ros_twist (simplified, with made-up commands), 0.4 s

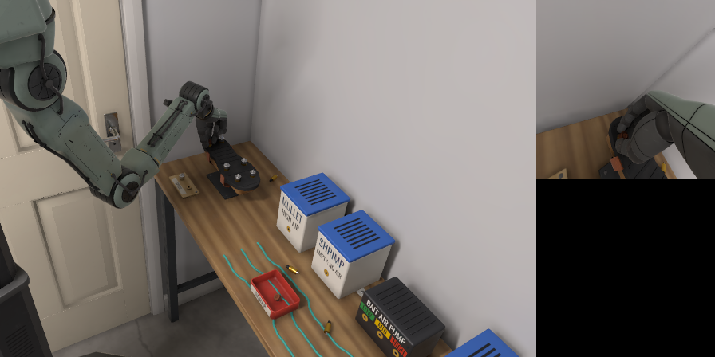R 686 104 119, 0 -1 -100, 97 25 0, 10, tips 20 42 148, 31 70 149, 8 71 149, -13 48 76. Base. Camera -297 -788 1014, 66 43 -62, 60 -79 9

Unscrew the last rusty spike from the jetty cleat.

twist: {linear: {x: 0.002, y: -0.003, z: 0.001}, angular: {x: 0.00, y: 0.01, z: 1.37}}
gripper: {position: 0.000}
thumb: {thumb_x: 0.000, thumb_y: 0.000, thumb_z: 0.000}
index: {index_x: 0.000, index_y: -0.003, index_z: -0.001}
middle: {middle_x: 0.000, middle_y: -0.002, middle_z: 0.001}
ring: {ring_x: 0.000, ring_y: 0.003, ring_z: -0.009}
cmd_vel: {linear: {x: 0.000, y: 0.000}, angular: {z: 0.000}}
